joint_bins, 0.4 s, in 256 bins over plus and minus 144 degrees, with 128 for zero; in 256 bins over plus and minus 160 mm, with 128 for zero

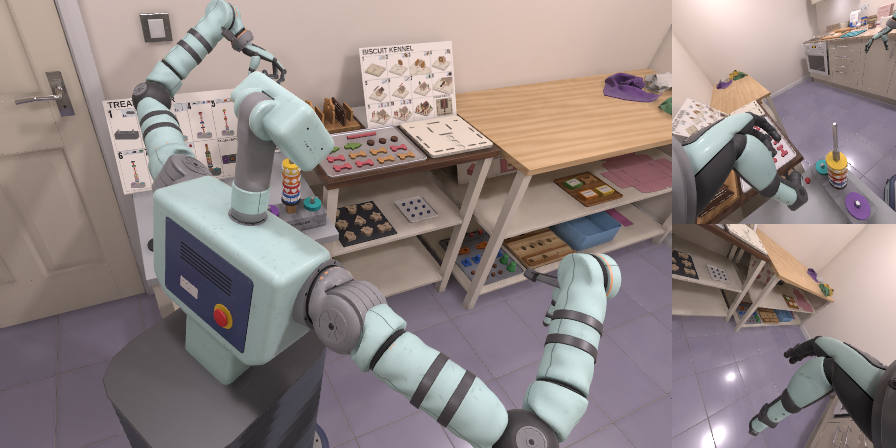R joints -10 84 41 109 110 -90 39, 437 -501 263, -1 0 -100, 100 0 -1, 81, tips 13 -10 103, 18 89 104, 3 90 105. L joints 70 90 -22 77 164 -116 32, 489 378 419, -24 -36 -90, -83 56 0, 32, tips 13 -9 92, 13 -70 92, 5 -37 63. Torso joints 187. Base. Camera -317 -474 942, 62 44 -65, 63 -77 8

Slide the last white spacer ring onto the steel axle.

129 129 126 126 128 129 127 255 128 128 128 128 128 128 128 128 128 130 126 127 127 127 127 129 102 128 128 128 128 128 128 128 128 128 128 151 118 126
